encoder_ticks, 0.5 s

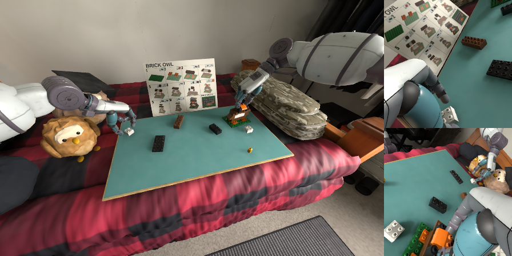R joints -41 120 75 84 134 -73 -91, 772 -350 131, 16 5 -99, -24 97 1, 14, tips 22 33 154, 23 80 155, 9 55 79. L joints 127 62 -94 111 82 -49 10, 748 219 75, 0 0 -100, -76 65 0, 27, tips 21 -25 153, 22 -91 155, 8 -54 93. Torso joints 270. Camera 262 -13 479, 73 -12 -68, -16 -99 0
1579,3413,2897,3006,3572,1212,1014,14,22,33,154,23,80,155,9,55,79,3488,2755,975,3308,2984,1488,2165,27,21,-25,153,22,-91,155,8,-54,93,270

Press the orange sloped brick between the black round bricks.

1550,3339,2934,3102,3534,1341,951,0,24,46,150,25,68,152,9,55,79,3487,2754,975,3306,2984,1489,2164,27,22,-25,153,22,-91,155,8,-54,93,270
